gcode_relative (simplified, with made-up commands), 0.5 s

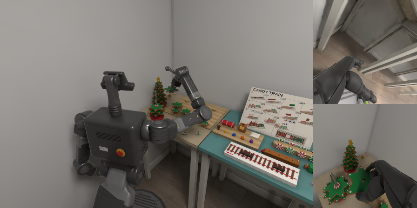R 558 -157 1115, -3 41 -91, 100 7 0, 46, tips 15 5 125, 14 87 125, 7 45 63, -10 42 56, -22 42 51. L 180 0 494, -18 -96 -22, -94 10 33, 96, tips 15 12 123, 21 -106 124, 4 -106 125, -13 -107 122, -28 -104 102. Base. Camera -620 -468 1670, 82 31 -49, 32 -95 -6

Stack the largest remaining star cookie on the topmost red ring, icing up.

T1 G91 G1 X-17.1 Y96.3 Z4.4 A-0.2 B0.1 C2.9 S31.2
T2 G91 G1 X0.1 Y0.3 Z0.0
